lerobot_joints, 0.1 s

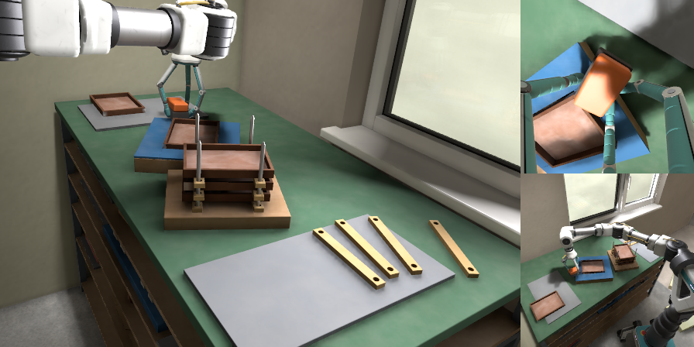R joints 86 50 -79 59 -94 96 -112, 633 -390 860, -11 4 -99, 49 -86 -9, 40, tips 0 -44 198, 14 12 196, -12 12 196. Torso joints 298. Base. Camera -606 -572 1290, 90 -4 -44, -1 -100 8
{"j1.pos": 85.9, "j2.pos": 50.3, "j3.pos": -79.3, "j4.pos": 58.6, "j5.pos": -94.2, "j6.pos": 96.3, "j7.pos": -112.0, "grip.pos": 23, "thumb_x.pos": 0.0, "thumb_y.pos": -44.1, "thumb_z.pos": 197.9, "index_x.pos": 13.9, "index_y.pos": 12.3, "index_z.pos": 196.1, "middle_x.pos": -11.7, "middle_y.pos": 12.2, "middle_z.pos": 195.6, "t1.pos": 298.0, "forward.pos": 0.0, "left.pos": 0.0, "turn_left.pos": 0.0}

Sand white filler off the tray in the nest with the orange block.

{"j1.pos": 85.4, "j2.pos": 52.5, "j3.pos": -79.1, "j4.pos": 59.3, "j5.pos": -94.1, "j6.pos": 96.0, "j7.pos": -113.5, "grip.pos": 14, "thumb_x.pos": 0.0, "thumb_y.pos": -5.5, "thumb_z.pos": 188.7, "index_x.pos": 13.3, "index_y.pos": -10.0, "index_z.pos": 191.8, "middle_x.pos": -13.7, "middle_y.pos": -8.8, "middle_z.pos": 192.6, "t1.pos": 298.0, "forward.pos": 0.1, "left.pos": 0.1, "turn_left.pos": 0.0}
